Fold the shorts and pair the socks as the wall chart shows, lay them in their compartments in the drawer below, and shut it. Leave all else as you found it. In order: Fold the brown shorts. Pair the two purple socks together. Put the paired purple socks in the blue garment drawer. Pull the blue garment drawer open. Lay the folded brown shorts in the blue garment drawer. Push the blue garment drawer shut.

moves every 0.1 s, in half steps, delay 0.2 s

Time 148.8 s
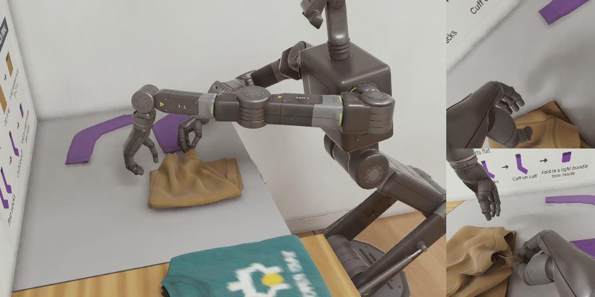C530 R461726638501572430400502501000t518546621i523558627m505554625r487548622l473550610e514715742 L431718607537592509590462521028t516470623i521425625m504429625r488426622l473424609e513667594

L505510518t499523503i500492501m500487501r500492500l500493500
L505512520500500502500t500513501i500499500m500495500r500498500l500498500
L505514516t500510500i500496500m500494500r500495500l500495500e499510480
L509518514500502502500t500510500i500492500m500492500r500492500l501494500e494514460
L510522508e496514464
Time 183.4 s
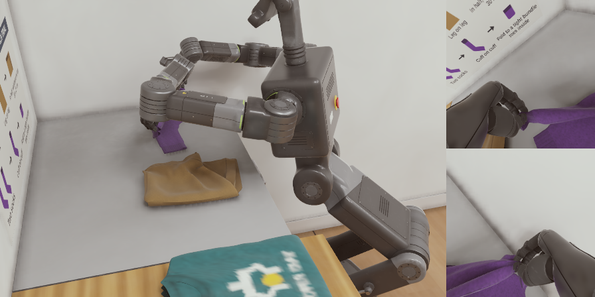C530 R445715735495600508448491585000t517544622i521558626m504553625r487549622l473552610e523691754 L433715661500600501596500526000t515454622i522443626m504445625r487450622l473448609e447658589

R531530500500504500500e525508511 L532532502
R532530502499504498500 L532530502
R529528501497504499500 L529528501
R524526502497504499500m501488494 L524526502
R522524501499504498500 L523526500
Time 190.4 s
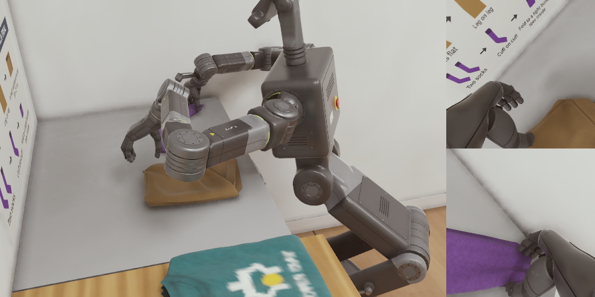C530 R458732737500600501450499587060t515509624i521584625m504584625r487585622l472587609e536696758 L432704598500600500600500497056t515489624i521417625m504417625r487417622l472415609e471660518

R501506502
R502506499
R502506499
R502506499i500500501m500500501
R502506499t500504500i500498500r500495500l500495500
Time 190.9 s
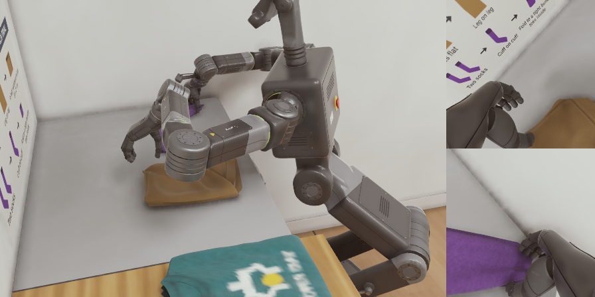C530 R458733737500600501450499587060t515509624i521584625m504584625r487585622l472587609e536696758 L432704597500600500600500497056t515489624i521417625m504417625r487417622l472415609e471660518

R503506498t500513499i500493500m500497500r500494500l500494500
Rt501521497i500489499m500495499r500494500
Rt501520497i500489499m500494499r500496500l500497500
R503506498t501518497i500487499m500492500r500494500l500495500
R503506498t500507499i500492499r500493500l500493500
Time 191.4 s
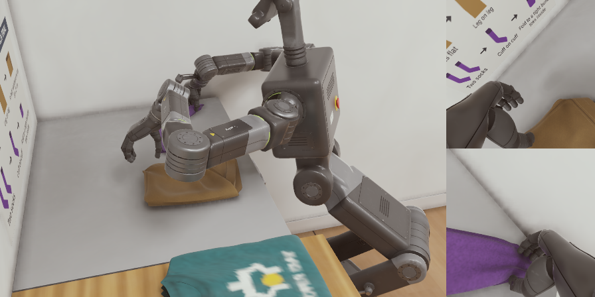C530 R458733737499600502450498587035t516528622i521575625m504579624r487578622l472580609e536696758 L432704597500600500600500497056t515489624i521417625m504417625r487417622l472415609e471660518

Rt500501501i500495500r500495500l500495500
R503508498t499491502i500502501m500500501r500499500l501500500
Rt499485502i500506501m500502501r500504500l500504500
R505506497t499485502i500507501m500503501
Ri500508501m500503501l500503500
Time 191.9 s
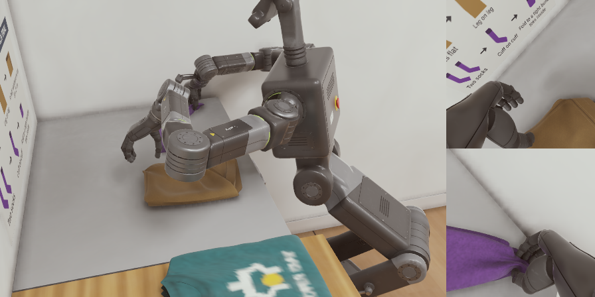C530 R458733737499600502450498587029t516528623i521570624m504574624r487573622l473576609e537696758 L432704597500600500600500497056t515489624i521417625m504417625r487417622l472415609e471660518

Ri500507501m500502502
R503508501496500498500t500503500i500501501m500501501r500496500l500496500
Rt501510499i500496500m500499500r500494500l500494500
R503508501t501517497i500492499m500497500
Rt501518496i500490498m500496500l500497500
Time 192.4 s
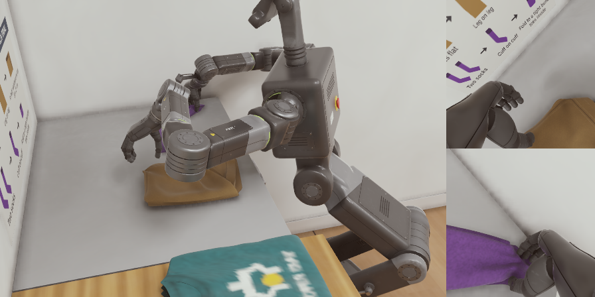C530 R458733737499600501450499587038t515522624i521574625m504575625r487573622l472575609e537696758 L432704597500600500600500497056t515489624i521417625m504417625r487417622l472415609e471660518

R503506498t502522493i500486497m500493499r500498500l500497500
Ri500489498m500494499r500497500l500496500
Rt501515494i500489497m500494499r500496500l500496500
R503506498t500508498i500492498m500496500r500495500l500495500
Rt500502500i500495499m500498500r500496500
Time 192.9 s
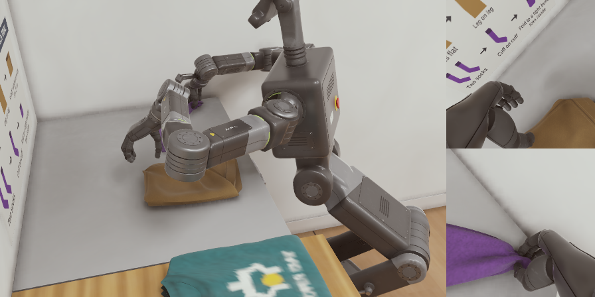C530 R458734737500600501450499587008t517543619i521563623m504568623r487568622l472570609e537696758 L432704597500600500600500497056t515489624i521417625m504417625r487417622l472415609e471660518

Rt499497502i500497500m500499501r500496500l500497500
Rl500498500
Rt499502500i499495500m500498501
Rt501514494i499490497m500495499r500498500l500498500
R504508495t502522489i499486495m500493498
Rt504530483i499481492m500490497r500498500l501498500
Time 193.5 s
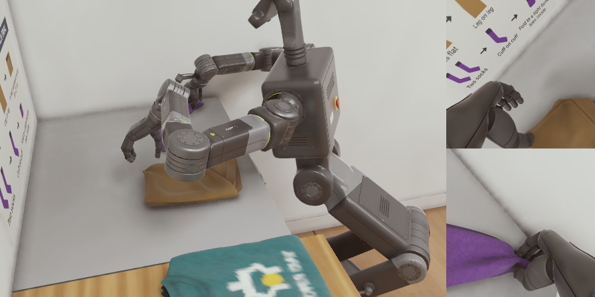C530 R458733737499600500450499587008t516540621i521561624m504565624r487562622l472565609e537696758 L432704597500600500600500497056t515489624i521417625m504417625r487417622l472415609e471660518

R505506497t504531482i500479492
Rm500491497r500498500l500498500
Rt505531481i500478491m501490496r500497500l500498500
Rt504532480i496478490m501489496l500497500
Ri494479491r500497499
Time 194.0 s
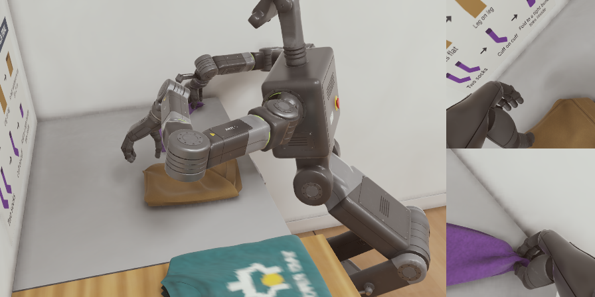C530 R458733737499600500450499587003t518544621i525560624m504562624r487560622l472562609e537697758 L432704597500600500600500497056t515489624i521417625m504417625r487417622l472415609e471660518

Rm500488496l500498500
Rt503533480i490482493r500498500
Rt503534479m500487495r500498500l500499500
Rt504534479i491480491r500497500l500499500
Ri494477490m501486495l500498500
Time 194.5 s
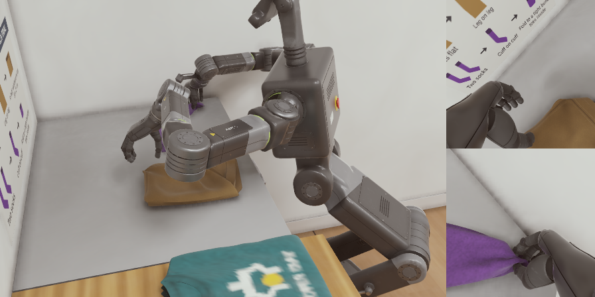C530 R458733736499600500450499587002t516544621i527558624m504562624r487558622l472559609e537696758 L432704597500600500600500497056t515489624i521417625m504417625r487417622l472415609e471660518

R504508500i498476489
Rt508534479i502475489m501487495
Rm500487495r501498500
hold
hold
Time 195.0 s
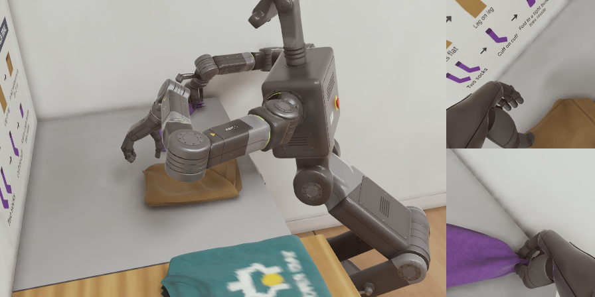C530 R458733736499600500450499587001t515544621i521559625m504561625r487555622l472557609e537696758 L432704597500600500600500497056t515489624i521417625m504417625r487417622l472415609e471660518

Ri498475488m501486494
Rr500499499l500499500
hold
R501502497501498497500
R499488494501498495500
R495472491502498492500
R492458491504498491500t506535478
R492454486506498487500
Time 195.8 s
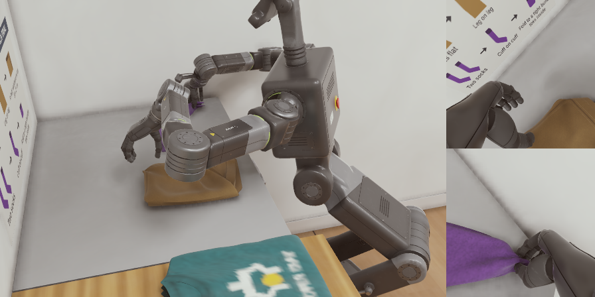C530 R458731736503600502449500586001t515544621i522559625m504561625r488555622l472556609e534696757 L432704598500600500600500497056t515489624i521417625m504417625r487417622l472415609e471660518

R489452481508496486500e451466488
R483452475510492485500i497474488e449452489
R478452471511492484500r500499500e441434484
R475456466511492484500i497474488e441422480
R475462466511492484500e446424477
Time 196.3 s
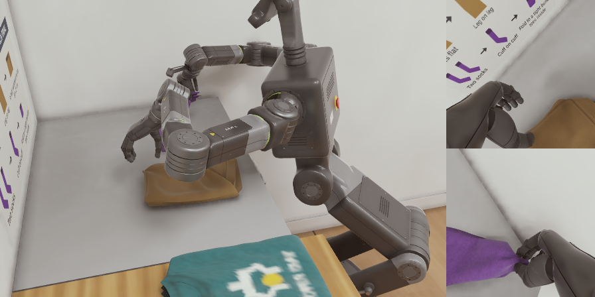C530 R454719731516598510445501584001t516544621i523559626m504561625r488555622l472556609e521686754 L432704597500600500600500497056t515489624i521417625m504417625r487417622l472415609e471660518

R477470465511490484500e449434470
R477478465510490485500r500499500e452446466
R478482467509490488500e459454467
R478486467509492488500e458464462
R480488470510492489500e460474461
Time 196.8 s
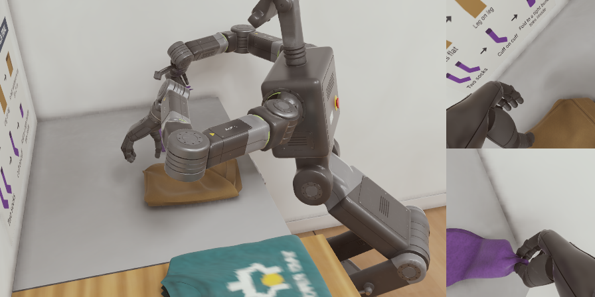C530 R448712722528594521438501579001t515545621i522560626m504561625r488554622l472556609e507669746 L432704597500600500600500497056t515489624i521417625m504417625r487417622l472415609e471660518

R483494473508492490500e469480468
R488496479506494494500e478482476
R494496490e490490487
Re495502496
hold
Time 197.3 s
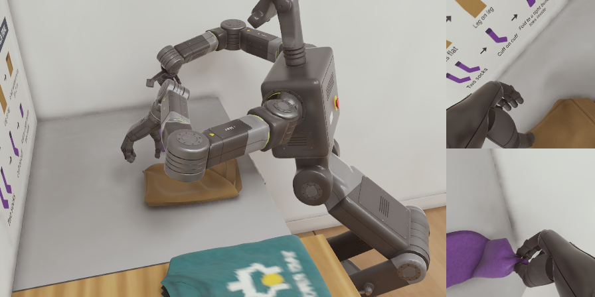C530 R443710716533590529434500575001t516545621i522560626m504561625r488554622l472556609e500663739 L432704597500600500600500497056t515489624i521417625m504417625r487417622l472415609e471659518

hold
R503496501500500500500
hold
hold
R502500499504498495500
R501502497511496491500e487486482
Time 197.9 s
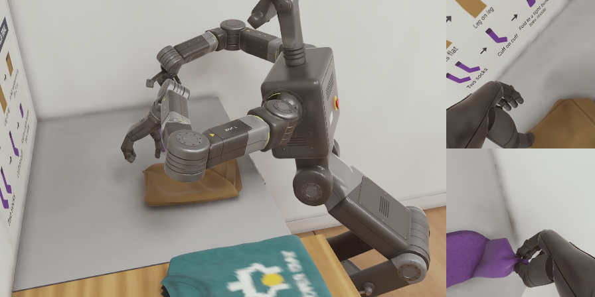C530 R443710716534590529434500575001t516545621i522560626m504561625r488554622l472556609e500664739 L432704597500600500600500497056t515489624i521417625m504417625r487417622l472415609e471660518

R499502498514494489500e483478475
R499500498516494488500e486474476
R500502496517492485500e480480470
R499502494518492484500l500499500e479476466
R499506494520490483500
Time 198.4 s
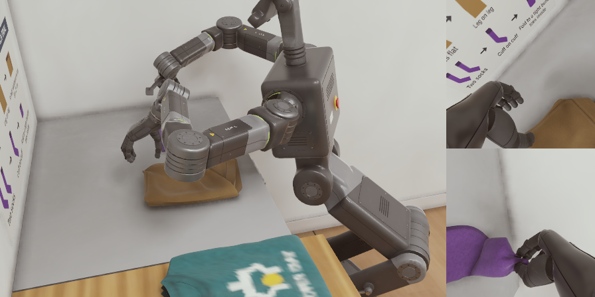C530 R443710716541581542430498572001t516545621i522560626m504561625r488554622l472556609e496659733 L432704597500600500600500497056t515489624i521417625m504417625r487417622l472415609e471660518

R499504494521490485500e479480461
R501508490523490484500e475484454
R499506487526490484500e473484448
R497508483525490487500e475488447
R495508480525488487500m500485494e475492443
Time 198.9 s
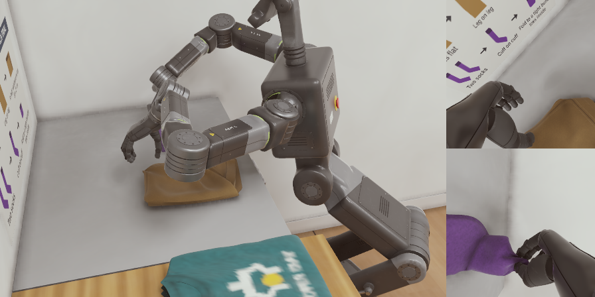C530 R443711714547566559425496566001t516545621i522560626m504562625r488554622l472555609e491655724 L432704597500600500600500497056t515489624i521417625m504417625r487417622l472415609e471659518

R495508477523490488500e476496442
R496512474522490489500i497473487e476504442
R495512473520490490500t506535477i497472487r500499500e478506441
R495512468518488491500e481506441
R494510466515490493500e484510447
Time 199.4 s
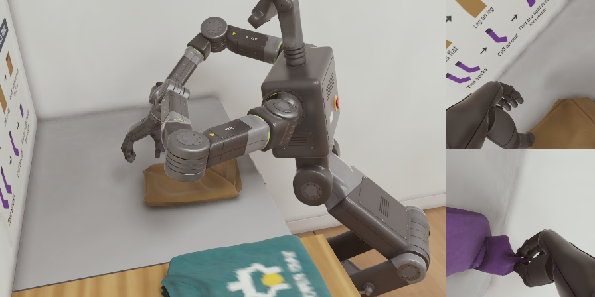C530 R440714708547543577417491556000t516546621i522560626m502561626r488554622l472555609e484654707 L432704597500600500600500497056t515489624i521417625m504417625r487417622l472415609e471660518

R495510468513492494500m502485493r500499499e487512452
R499506482508496498500l500499500
hold
Rr500499500
hold
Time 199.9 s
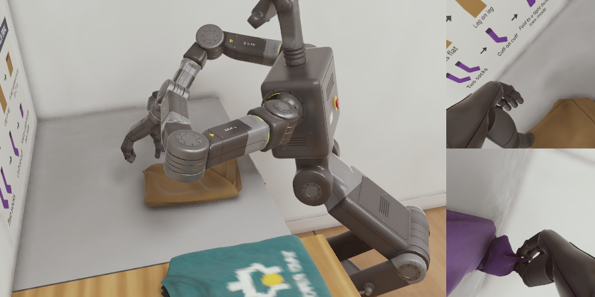C530 R439716702544534583414490550000t516546621i522560626m503560626r488553621l472554609e481655697 L432704597500600500600500497056t515489624i521417625m504417625r487417622l472415609e471659518

hold
hold
R501498502
R502498503
hold
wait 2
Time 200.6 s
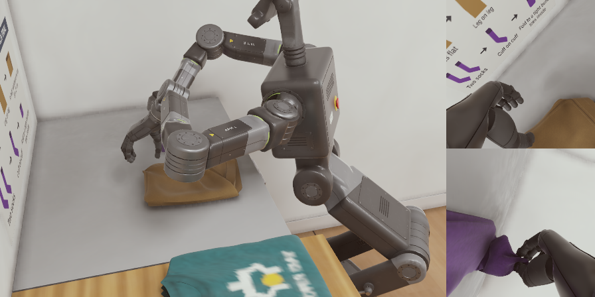C530 R439716702544534583414490550000t516546621i522560626m503560626r487552622l472554609e481655698 L432704597500600500600500497056t515489624i521417625m504417625r487417622l472415609e471659518

R500498493503500498500
R500496484505500497500e495500468
R501496478507498496500e496496463
R501494478508498498500e496498463
R503496482508500498500e497502469
R501498483505500497500t506534478e497502469
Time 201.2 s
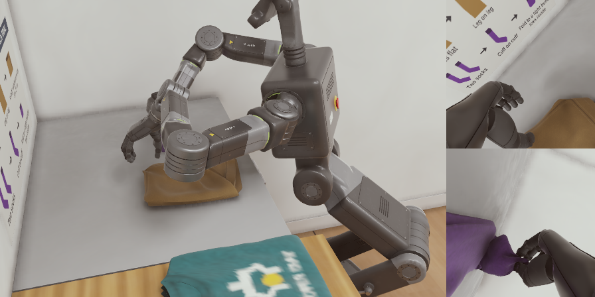C530 R438716699544529585413490549000t516546621i522560626m503560626r487552622l472554609e480655691 L432704597500600500600500497056t515489624i521417625m504417625r487417622l472415609e471659518

R501498483502498499500t504526486i497477491m502488495r500501500l500502500
R500498481497498502500t501506498i498489496m502494498r500505500l500505500
R501498483495500503500t500491503i501498499m501499500r500507500l500506500
R504498484495500503500t501489503m501499499l500506500
R504498484495500503500t499487502i502501499m500502499r500506500l500506500
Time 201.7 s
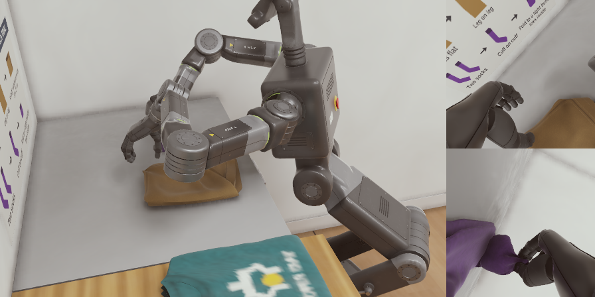C530 R438715694544528585413490548002t515544622i518561626m504560626r487555622l472557609e480655686 L432704597500600500600500497056t515489624i521417625m504417625r487417622l472415609e471659518

R503498482493498504500i501501499m500501499r500502500l500503500
R502498480489498504500t500493500i500505500m500504500r500505500l500505500
R504494479485498507500t500499499i499503500m500502500r500502500l500503500
R505494481484500508500t500498500i499505501m500505501r500505500l500505500
R505496481484498508500t500499500i500503500m500503500e501500518
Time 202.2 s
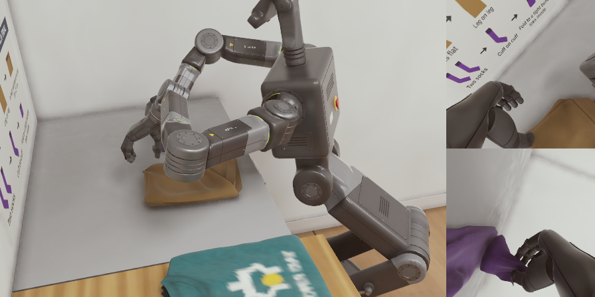C530 R438716688542536583413490548019t515529625i522562625m504562625r487563622l472565609e480654686 L432704597500600500600500497056t515489624i521417625m504417625r487417622l472415609e471659518

R506496482482498509500t500497500i500504500m500505500r500505500l500504500e500504523
R506494482482498509500t500498500i500502500m500502500r500502500l500502500e501504525
R506490482479496508500t500496500i500504500m500504500r500504500l501504500e503498528
R507486481477494509500t500498500i500502500m500502500r500502500l501502500e505498535
R509478483476494510500t500496500i500504500m500504500r500504500l500504500e507494538
